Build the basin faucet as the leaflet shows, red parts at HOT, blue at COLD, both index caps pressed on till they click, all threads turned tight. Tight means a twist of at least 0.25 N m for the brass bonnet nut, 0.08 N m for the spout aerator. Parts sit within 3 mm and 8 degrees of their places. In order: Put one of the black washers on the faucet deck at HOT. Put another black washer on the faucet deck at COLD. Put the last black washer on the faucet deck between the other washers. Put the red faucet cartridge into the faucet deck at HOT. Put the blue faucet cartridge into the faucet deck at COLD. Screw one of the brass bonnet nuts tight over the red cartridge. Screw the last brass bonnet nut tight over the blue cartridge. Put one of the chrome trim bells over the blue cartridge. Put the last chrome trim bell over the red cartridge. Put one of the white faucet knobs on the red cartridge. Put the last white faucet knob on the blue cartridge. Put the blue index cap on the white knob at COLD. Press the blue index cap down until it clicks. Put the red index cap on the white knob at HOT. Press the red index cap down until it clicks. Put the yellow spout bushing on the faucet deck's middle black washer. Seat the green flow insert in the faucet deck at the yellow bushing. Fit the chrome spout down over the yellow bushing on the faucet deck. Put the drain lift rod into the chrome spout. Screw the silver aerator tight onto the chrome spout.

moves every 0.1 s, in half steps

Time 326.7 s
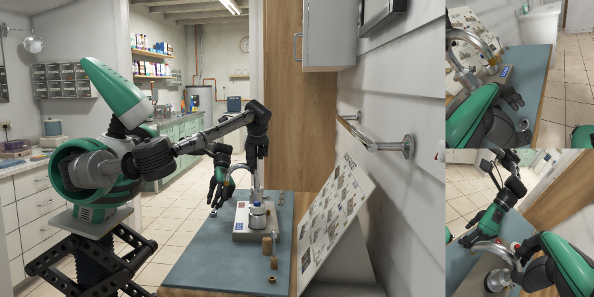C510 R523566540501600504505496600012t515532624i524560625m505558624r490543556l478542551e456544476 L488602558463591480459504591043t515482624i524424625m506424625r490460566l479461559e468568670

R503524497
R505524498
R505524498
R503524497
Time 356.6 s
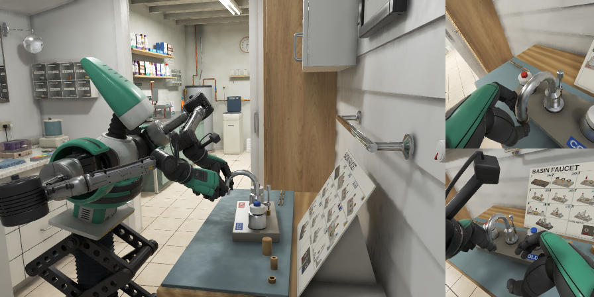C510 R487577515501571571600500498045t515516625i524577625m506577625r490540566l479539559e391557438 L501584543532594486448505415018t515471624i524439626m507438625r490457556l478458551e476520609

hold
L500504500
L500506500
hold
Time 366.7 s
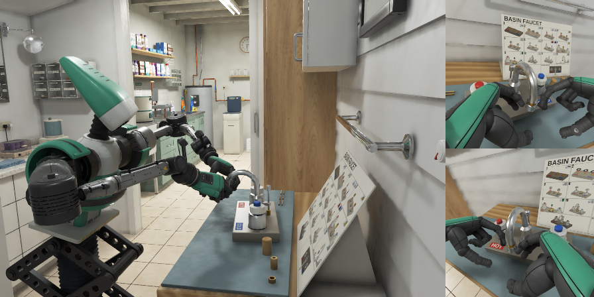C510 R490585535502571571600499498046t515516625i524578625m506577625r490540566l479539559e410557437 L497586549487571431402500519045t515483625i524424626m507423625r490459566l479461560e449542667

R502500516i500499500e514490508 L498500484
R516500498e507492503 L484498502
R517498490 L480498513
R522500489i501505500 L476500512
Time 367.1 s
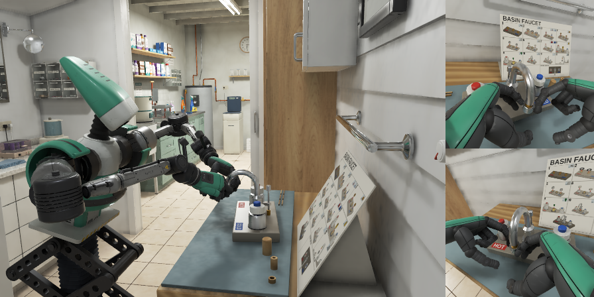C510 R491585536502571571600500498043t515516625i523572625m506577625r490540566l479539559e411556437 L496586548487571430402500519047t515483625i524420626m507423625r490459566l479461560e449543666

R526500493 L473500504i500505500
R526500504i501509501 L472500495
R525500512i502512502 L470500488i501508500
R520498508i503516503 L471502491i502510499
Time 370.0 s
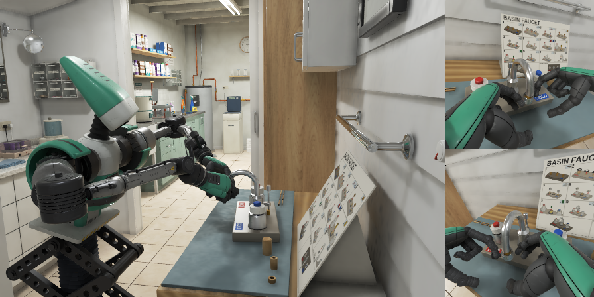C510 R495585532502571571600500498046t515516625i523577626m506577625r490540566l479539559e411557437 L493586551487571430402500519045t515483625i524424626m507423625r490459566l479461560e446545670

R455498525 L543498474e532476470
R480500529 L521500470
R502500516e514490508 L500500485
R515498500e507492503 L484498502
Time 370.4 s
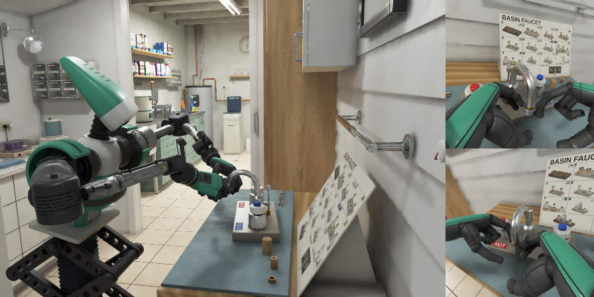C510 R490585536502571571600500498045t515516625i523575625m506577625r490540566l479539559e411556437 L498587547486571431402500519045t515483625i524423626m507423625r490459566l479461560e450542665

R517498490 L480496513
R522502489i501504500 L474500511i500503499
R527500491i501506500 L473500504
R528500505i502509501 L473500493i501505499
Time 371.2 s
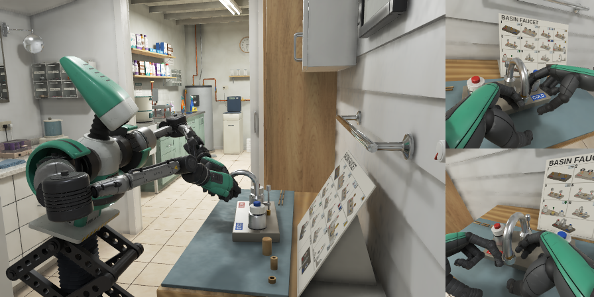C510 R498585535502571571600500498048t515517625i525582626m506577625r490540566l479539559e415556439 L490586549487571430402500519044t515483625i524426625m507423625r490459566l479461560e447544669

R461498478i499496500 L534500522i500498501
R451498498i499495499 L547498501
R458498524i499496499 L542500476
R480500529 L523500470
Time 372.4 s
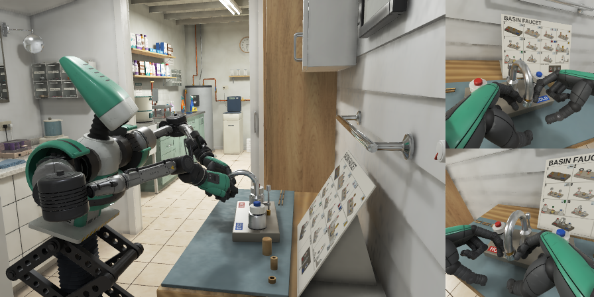C510 R496585535502571571600500498038t515517625i522563622m506577625r490540566l479539559e414556439 L493586549488571430401500517051t515483625i521411625m507423625r490459566l479461560e447543668

R521500485i503523504 L476502501i502518499
R513496462492498499500i504527503 L499500513i502523499
R496490440483496500500i501506500 L532500521i501507500
R482480422475494499500i499494499 L551498503i500496501
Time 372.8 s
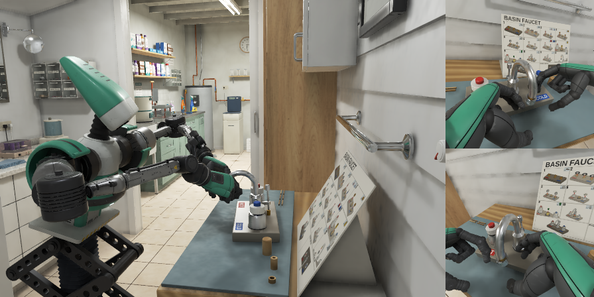C510 R498584528501575567600499499050t515517625i525586626m506577625r490540566l479539559e412555438 L493586551487571430402500519042t515483625i523430624m507423625r490459566l479461560e446544670

R472474414472494500500i499491499 L550500477502500501500
R472476424476496501500 L532496463507488499500i500495501
R476480441480496501500i500498500 L512492464513476494500i500498500e537468456
R478484452483496500500 L500486468516468493500e535462449
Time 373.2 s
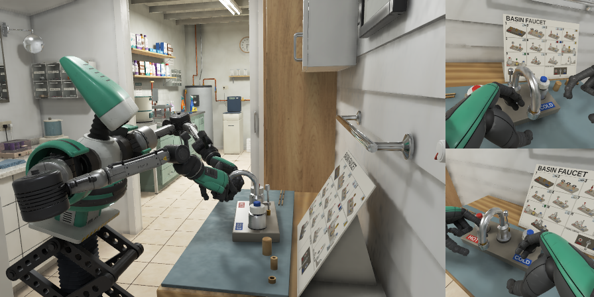C510 R493580512499584554600499502046t515516625i524577625m506577625r490540566l479539559e403553434 L500586546492574433401501512045t515483625i523423626m507423625r490459566l479461560e453540662

R478482452483496500500 L498484471516468493500e533458444
R475482438478496500500 L498492482510478496500
R471476426476494501500 L499496491
R473476433478496500500e461490491
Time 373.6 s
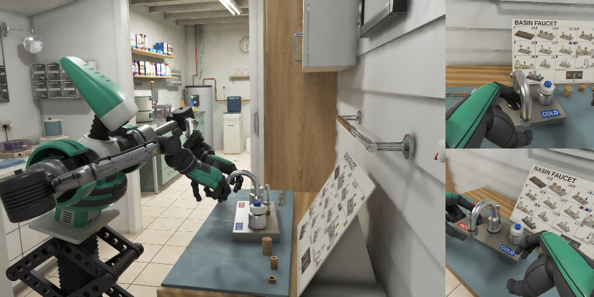C510 R488577500498591541600499505046t515516625i524577625m506577625r490540566l479539559e396553432 L501584542505579439400504496045t515483625i523423625m507423625r490459566l479461560e457535654

R479482455485496500500
R490490477491498501500
hold
hold
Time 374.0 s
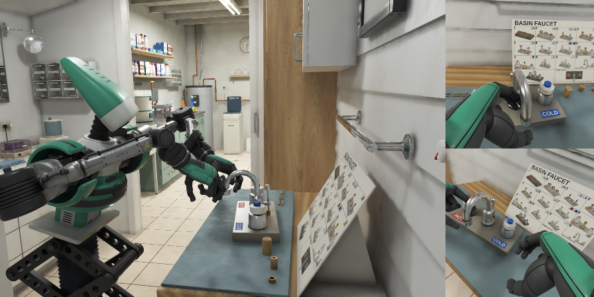C510 R485574493498594534600500507046t515516625i524577625m506577625r490540566l479539559e392552432 L500584542505579439400504497045t515483625i523423625m507423625r490459566l479461560e457535654

R499500502
hold
hold
L500498496t500497500i500502500m500502500
L500498489t500494500i500505500m500504500
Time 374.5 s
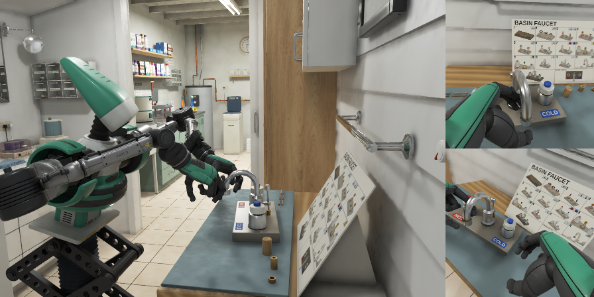C510 R485575493498594534600500507046t515516625i524577625m506577625r490540566l479539559e392552432 L500584542505579439400504497044t515483625i523424625m507424625r490459566l479461560e458535654

Lm500504500
L500500496t500495500i500505500m500504500
Lt500496500i500504500m500504500
Lt500495500i500504500m500504500
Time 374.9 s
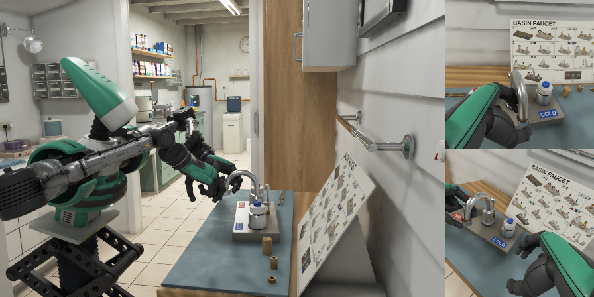C510 R485575493498594534600500507046t515516625i524577625m506577625r490540566l479539559e392552432 L500584541505579439400504497032t515476625i523430625m507429625r490459566l479461560e458535653

Lt500495500i500504500m500504500
Lt500495499i500504500m500504500
Lt500495499i500504500m500504500
Lt499500500i500505500m500504500
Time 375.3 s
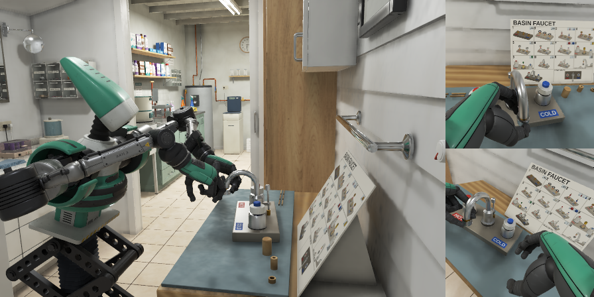C510 R485575493498594534600500507046t515516625i524577625m506577625r490540566l479539559e392552432 L500584541505579439400504497022t515471624i523435625m507434625r490459566l479461560e458535653

Lt500501500i500502500m500504500
L499500502i500499500m500505500
L499498508t500499500i500501500m499500500
L500498517t501491498i500505499m499502499l500500499
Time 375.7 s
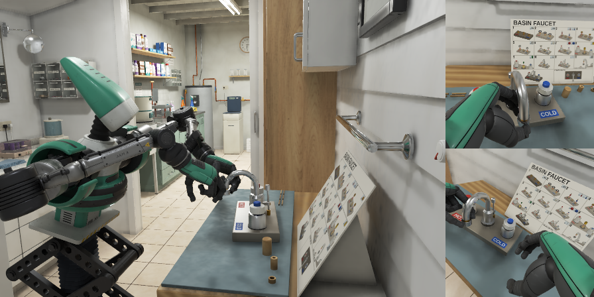C510 R485575493498594534600500507046t515516625i524577625m506577625r490540566l479539559e392552432 L500584541505579439400504497022t515473625i524435626m507437626r490459566l479461560e458535654

Lt501484496i499508498m499505497r500500497l500500497
L500498506t501488497i499506498m500504498l501500497
Lt501489497i499507498m500504498
Lt501487496i499508497m500505498r500500497l501499497
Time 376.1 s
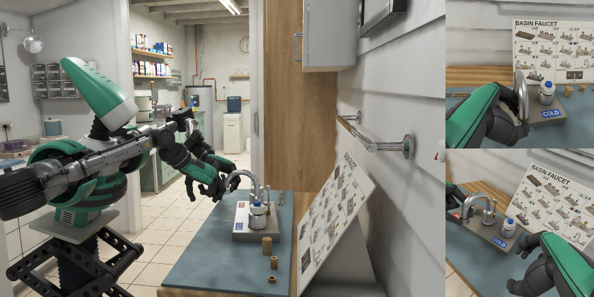C510 R485575493498594534600500507046t515516625i524577625m506577625r490540566l479539559e392552432 L501584543505579439400504497019t515471624i524436625m506438624r491460563l479461557e457535655

hold
Lt501486496r499500497
Lt502486496r499500497l500500498
L500498500i498509498l500500498
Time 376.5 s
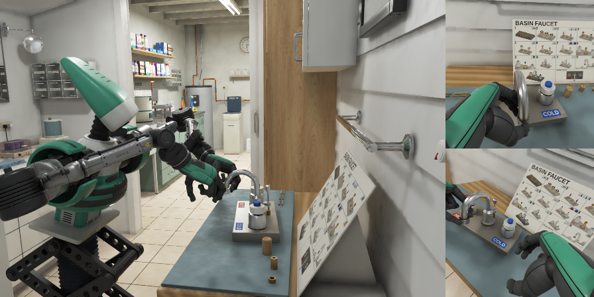C510 R485575493498594534600500507046t515516625i524577625m506577625r490540566l479539559e392552432 L501584543505579439400504497018t515470624i524437625m506438624r490460560l479460554e457535655

Lm500506498r500499497l500500498
Lt502485496l500499498
hold
Lt502484495r500499499l500499499
Li499510497r500499499l500499499
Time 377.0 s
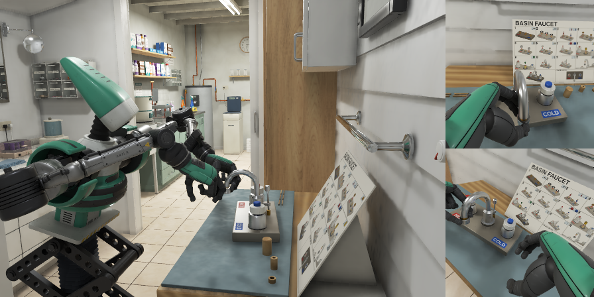C510 R485575493498594534600500507046t515516625i524577625m506577625r490540566l479539559e392552432 L501584543505579439400504497018t515470624i524437626m506438625r490458557l478459551e457535655

L499498502500494500500t502483495r500498499
L497498501500486500500m500507498
L497498501500478500500
L496500499500476500500t502482494i498511496m500507497e512484475
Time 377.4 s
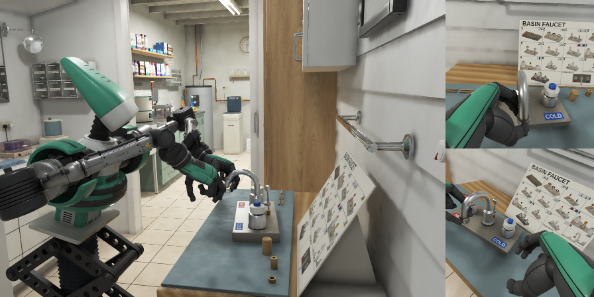C510 R485575493498594534600500507046t515516625i524577625m506577625r490540566l479539559e392552432 L501584543511579439401504486018t514470624i524437626m506437625r490457556l478458551e458535653

L496500499500476500500
L496498499500476500500t504483494m499508496
L496500500500474500500
L498498499500474500500
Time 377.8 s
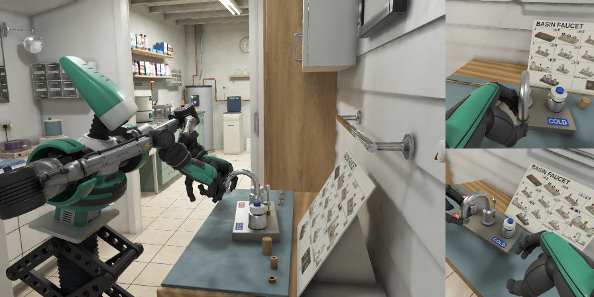C510 R485575493498594534600500507046t515516625i524577625m506577625r490540566l479539559e392551432 L500584543522579442405504469017t512469623i525437625m506437625r490457556l478458551e461532648

L496500499500474500500t507483495
L496500500500474500500e511482461
L497500501500478500500
L502498501500510500500
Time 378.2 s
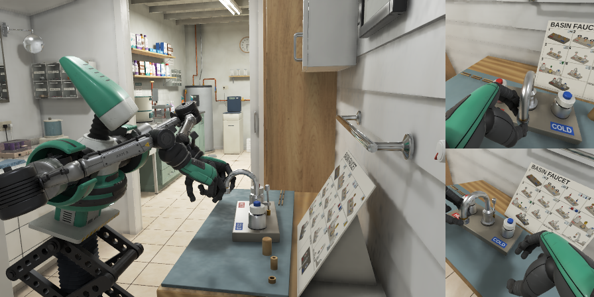C510 R485575493498594534600500507046t515516625i524577625m506577625r490540566l479539559e392551432 L500584543530579446410504456017t512469623i525437625m506437625r490457556l478458551e463529641

hold
hold
hold
Lt507482495i497512496
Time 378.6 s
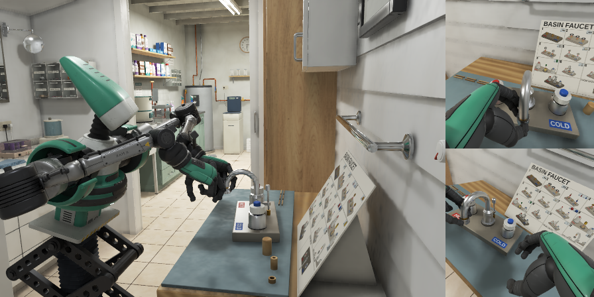C510 R485575493498594534600500507046t515516625i524577625m506577625r490540566l479539559e392551432 L500584543525579444407503463017t513469623i525437625m506438624r490457556l478458551e462530644

L500498500t504491498i498506498m500504499
L499496502t499500500i501500500m500501500
Lt500501500i501499500m500499500
Lt500501500i500499500m500498500
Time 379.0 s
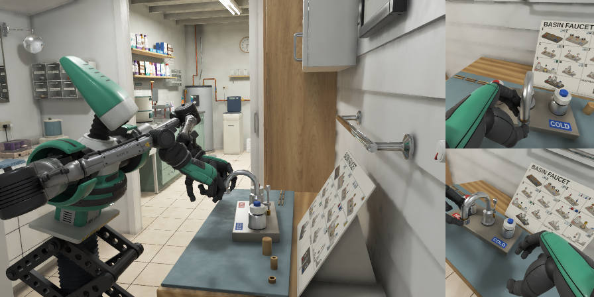C510 R485575493498594534600500507046t515516625i524577625m506577625r490540566l479539559e392551432 L500584543525579444407504463021t513472624i525435626m506437625r490457556l478458551e462530644

Lt501501500i499498500m500497500
L500500500t501502500i500497500m500497500
L500502500t501503500i500497500m500497500
hold
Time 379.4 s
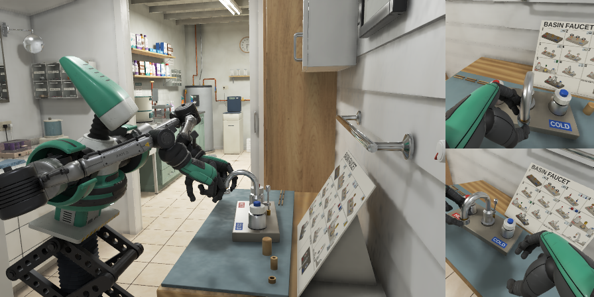C510 R485575493498594534600500507046t515516625i524577625m506577625r490540566l479539559e392551432 L500584543525579444407504463026t514474624i525432626m506433625r490457556l478458551e462530644

Li500498500m500498500r500502502l500501502
Lr500501504l500501503
Lt501501500i499499499m500498500r500503504l501502506
Rt500497500i500503500m500503500 L497498501i499500500r500501506l500500504
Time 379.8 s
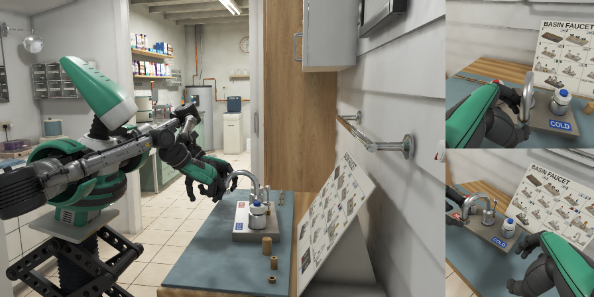C510 R485575493498594534600500507046t515516625i524577625m506577625r490540566l479539559e392551432 L500584543525579444407504463029t514475624i524431625m506431625r490459560l478460555e462530644

R500498500t500493500i500507500m500508500 L494500510r500501503l500500502
R500496500 L490500524r500500502l500500502
R499494502 L484500539m500500501r500500502
R499496502 L483498549
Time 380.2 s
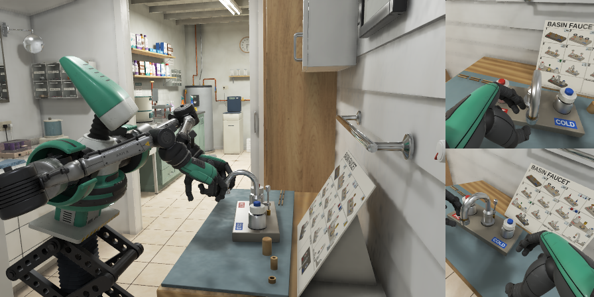C510 R485574493498594534600500507059t515510625i524584625m506584625r490540566l479539559e392551432 L498584549525579444407504463030t515475624i524431626m506431625r490460564l478460558e460532649

L491496544504510500500r500500502l500500502
L502494538510520502500r500500502
L510488549514528503500
L511482569516532502500l501501501e434530579
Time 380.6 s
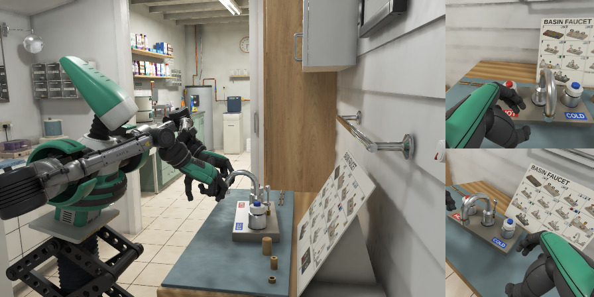C510 R485574493498594534600500507060t515510625i524584625m506585625r490540566l479539559e392551432 L498582558516583446403504477030t515476624i524431626m506431626r490460566l478460559e453536660

L502480587516534502500e419542584
L493480594518536503500e416552576
L488480594518536503500e418560564
L490480591518536503500e426558550
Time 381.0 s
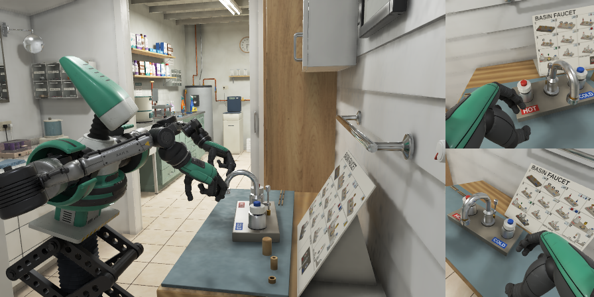C510 R485574494498594534600500507060t515510625i524584625m506585625r490540566l479539559e392551432 L497579577503589454400504502030t515476624i524431626m506431626r490460566l479461560e436546676

L491480587519536501500e438550536
L492482579518534503500
L494486558514530501500
L497494533512524503500
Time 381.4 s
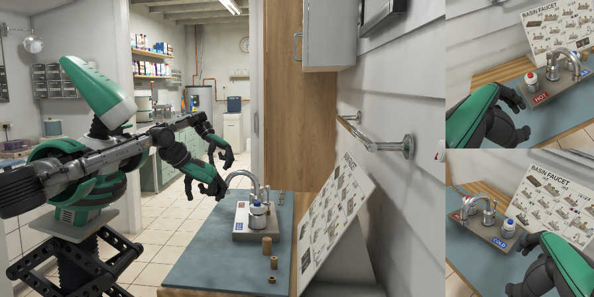C510 R485574494498594534600500507060t515510625i524584625m506585625r490540566l479539559e392551432 L495576591492593464403501524030t515476624i524431626m506431626r490460566l479461560e426554681

L500498515
L500498504
hold
hold
hold
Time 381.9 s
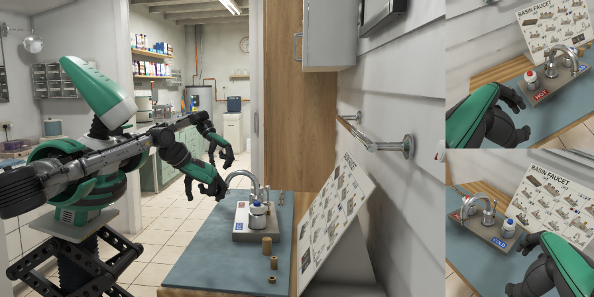C510 R485574493498594534600500507060t515510625i524584625m506585625r490540566l479539559e392551432 L495575593491594467404500527030t515476624i524431626m506431626r490460566l479461560e426554681

L503506477494494500500t500503501i500497500m500497500
L507512451487488499500
L511518423483482500500
L514520406481480499500
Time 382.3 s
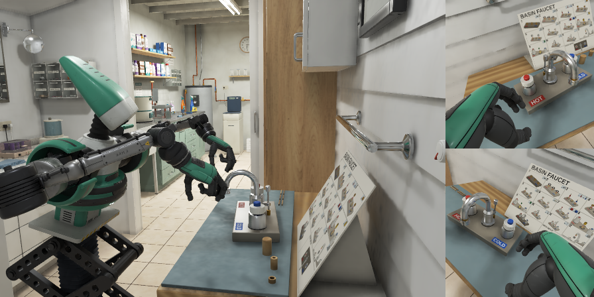C510 R485574494498594534600500507060t515510625i524584625m506585625r490540566l479539559e392551432 L496577584493591460402502520035t514478625i524428626m506428626r490460566l479461560e430551680

L515522396478480500500
L515522396478480500500e568452454
L514520405477480499500
L511518414477480497500
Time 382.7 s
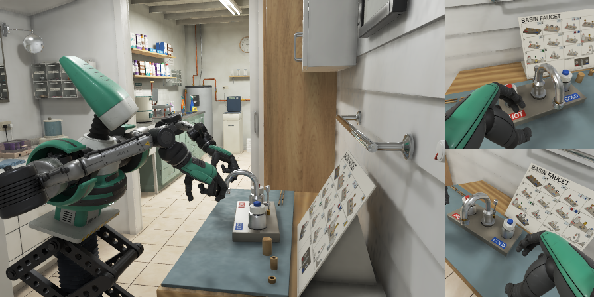C510 R485574493498594534600500507060t515510625i524584625m506585625r490540566l479539559e392551432 L500582563499584446400503506036t515479625i524428626m506428626r490460566l479461560e443542671

L508516419481482499500
L507510423487488499500
L505504429494494500500e549474442
L502502441
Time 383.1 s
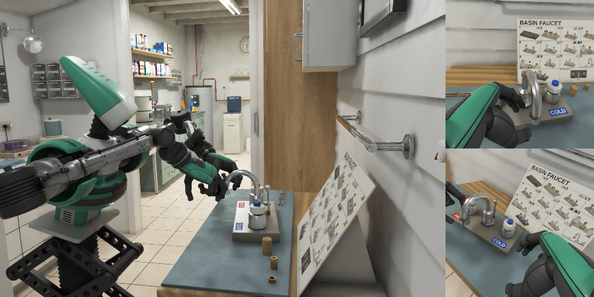C510 R485574493498594534600500507060t515510625i524584625m506585625r490540566l479539559e392551432 L501584547505579439400504497036t514479625i524428626m506428626r490460566l479461560e455538659

L500498463
L499500487
hold
hold
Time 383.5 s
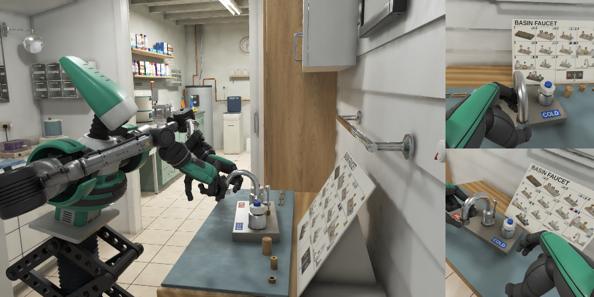C510 R485574493498594534600500507060t515510625i524584625m506585625r490540566l479539559e392551432 L501584542505579439400504497036t514479625i524428626m506428626r490460566l479461560e458536655

hold
L497500501t501493500i500506500m500506500
L495500502
L495500502t500493500i500506500m500506500
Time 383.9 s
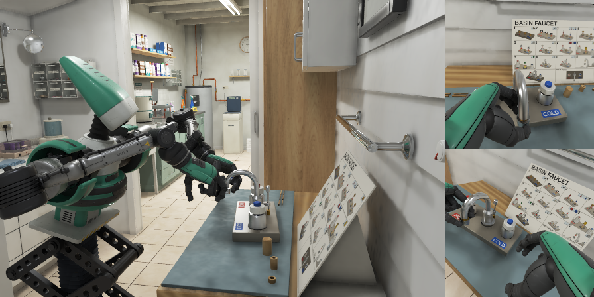C510 R485574493498594534600500507060t515510625i524584625m506585625r490540566l479539559e392551432 L501584543505579439400504497025t515473625i524433626m506433626r490460566l479461560e458536655

Lt500494500i500507500m500506500
Lt500500499i500506500m500506500
Li500502499m500506499
Lt500492498i499504499m500502499
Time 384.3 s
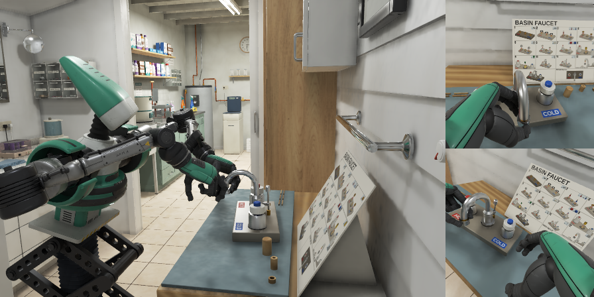C510 R485574493498594534600500507060t515510625i524584625m506585625r490540566l479539559e392551432 L501585543505579439400504497021t515474624i524437626m506438626r490460566l479461560e458537655

Lt501483496i499506498m500504498r500500498l500500498
L498498499500496500500t502477494i499509498m500506497r500500497
L501496498500494500500t502480494i499509497m500508496l501500497
L501496496500492500500i498510497r500500497
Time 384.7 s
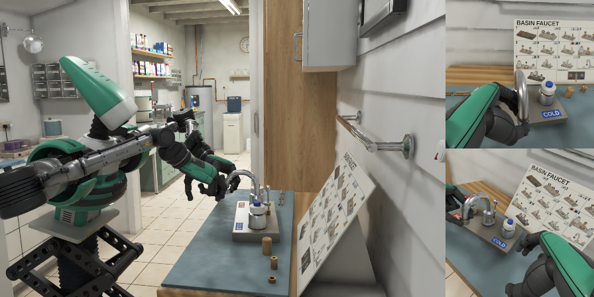C510 R485574493498594534600500507060t515510625i524584625m506585625r490540566l479539559e392551432 L501584543507579439400504494018t515470624i524437626m506437625r491460563l479461557e458536655

L501496496500492500500m500509496r500500497l501499497
Lt502480494
Li498511496r500500497l500500498
Ll500500498
Lt502479493r499500497l500500498
Lr499499498l500499498
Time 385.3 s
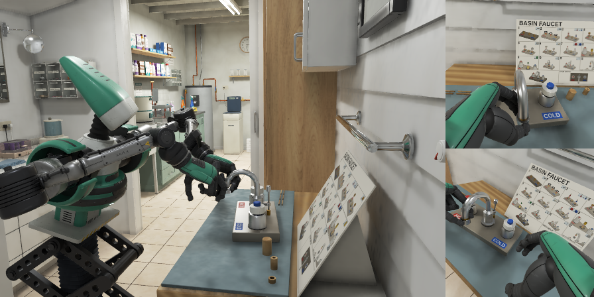C510 R485574493498594534600500507060t515510625i524584625m506585625r490540566l479539559e392551432 L501584542508579439400504491018t515470625i524438626m506437625r490460558l479460553e459536653

Lt501489497i499505498m500505498r500500499l500500499
Lt500501500i500501500m500501500r501500501l500500501
Li500499500m500499500
Lt500501500i500499500m500498500
Lt500501500i500498500m500497500
Lt500502500i500497500m500497500
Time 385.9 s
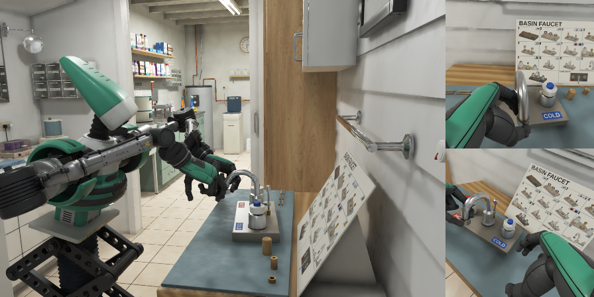C510 R485574493498594534600500507060t515510625i524584625m506585625r490540566l479539559e392551432 L501584542508579439400504491023t515473625i524436626m507435626r491460559l479460554e459536653

Lt500504500i500495500m500496500r499500502l500500502
Lr499500504
Lt500501500r499501503
Lr500500502l500500502
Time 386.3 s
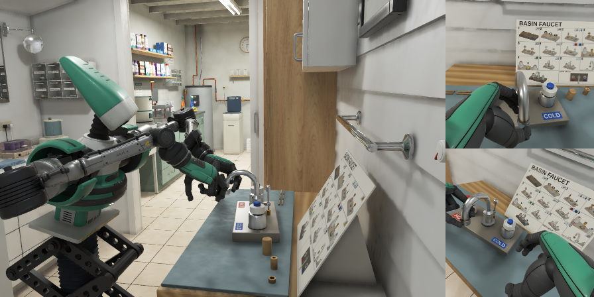C510 R485574493498594534600500507060t515510625i524584625m506585625r490540566l479539559e392551432 L501584542508579439400504491030t515476625i524431626m507431626r490460563l478460556e459536653

Lr500500502
Lr500500502l500500502
Lr500500502l500500502
Lr500500502
hold
Ll501500501
Lr500499501
R501498503500498500500t500503500i500497500m500497500 L499500502t500501500i500498500m500498500
R509496510499490497500t500505500i500495500m500492500 L499500513t500507500i500493500m500492500l500501501
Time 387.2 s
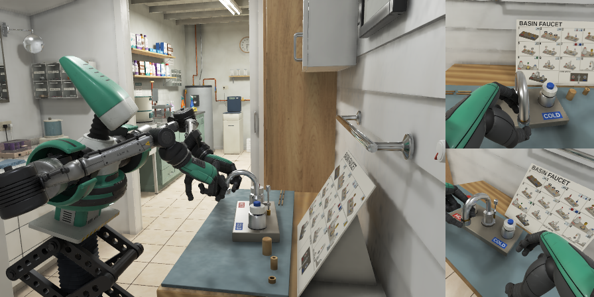C510 R485574494497594534600500508057t515511625i524583625m506583625r490540566l479539559e393551432 L501584542508579439400504491032t515477625i524430626m507430626r490460566l479460559e459536653

R518492520495478496500i500495500m500495500 L499500525t500512500i500488500m500487500
R527488530494470493500t500504500i500495500m500495500 L496498542t500513500i500487500m500487500
R532484539493464491500t500504500i500495500m500496500 L496498552500502500500
R534484539493462491500i500496500 L497494557506508500500e457510548
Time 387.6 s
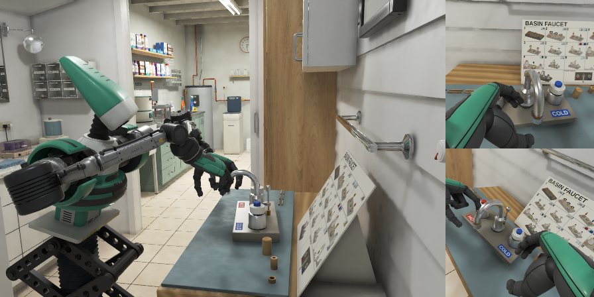C510 R491571500495596529595496529045t515516625i524576625m506576625r490540566l479539559e400550434 L500584551508579439400504492059t515490625i524416626m507416626r490460566l479461560e454539660

R534486539493460491500t500501500i500499500m500499500 L494490558513514501500
R533486537493460491500t501505499i500497500m500498500r500500499l500501499 L491484572517520500500
R535484537493462491500t500502500i500499500m500499500r500500501l500501500e554490526 L490480591519522501500
R534484539493462491500t500503500i500498500m500498500r499500500e558488532 L489476603520522499500
